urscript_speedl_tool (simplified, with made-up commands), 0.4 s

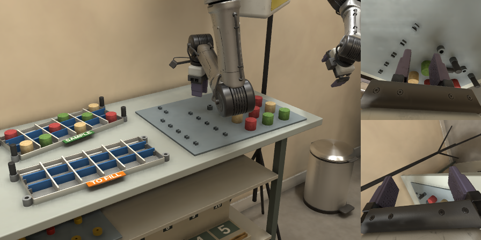R 560 485 1491, -6 69 72, 23 71 -66, 94. L 70 544 1445, 0 100 0, 45 0 89, 36. Base. Camera 644, 0 42 91, 100 0 0

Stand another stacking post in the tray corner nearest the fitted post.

right: speedl(in_tool([0.000, 0.000, 0.000, 0.00, 0.00, 0.00]), a=5)
right: rq_move(0)
left: speedl(in_tool([-0.098, 0.222, 0.013, 0.00, 0.00, 0.00]), a=5)
left: rq_move(158)
set_base([0.000, 0.000, 0.000])
